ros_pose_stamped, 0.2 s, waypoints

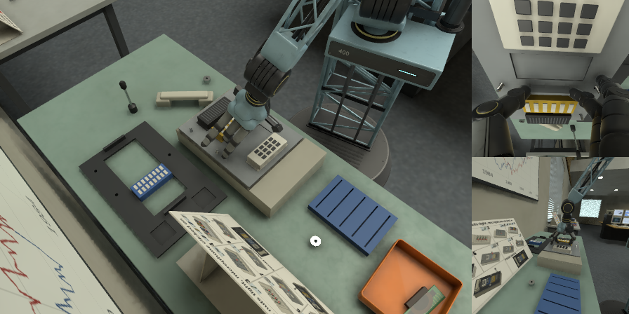R 572 -219 97, -5 -29 -96, 97 -25 2, 72, tips 0 -49 175, 30 93 177, 0 46 178, -30 122 159. Base. Camera 1115 102 899, -46 -30 -84, -50 87 -3
pose: {position: {x: 0.5724, y: -0.2190, z: 0.0972}, orientation: {x: 0.783, y: 0.603, z: -0.110, w: 0.101}}
gripper: {position: 0.0723}
thumb: {thumb_x: 0.0000, thumb_y: -0.0493, thumb_z: 0.1753}
index: {index_x: 0.0303, index_y: 0.0933, index_z: 0.1772}
middle: {middle_x: 0.0000, middle_y: 0.0462, middle_z: 0.1776}
ring: {ring_x: -0.0303, ring_y: 0.1223, ring_z: 0.1591}
base: {forward: 0.0000, left: 0.0000, turn_left: 0.000}

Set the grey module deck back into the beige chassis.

pose: {position: {x: 0.5718, y: -0.2182, z: 0.0942}, orientation: {x: 0.783, y: 0.603, z: -0.112, w: 0.102}}
gripper: {position: 0.0578}
thumb: {thumb_x: 0.0000, thumb_y: -0.0053, thumb_z: 0.1617}
index: {index_x: 0.0303, index_y: 0.0928, index_z: 0.1769}
middle: {middle_x: 0.0000, middle_y: -0.0168, middle_z: 0.1497}
ring: {ring_x: -0.0303, ring_y: 0.1260, ring_z: 0.1553}
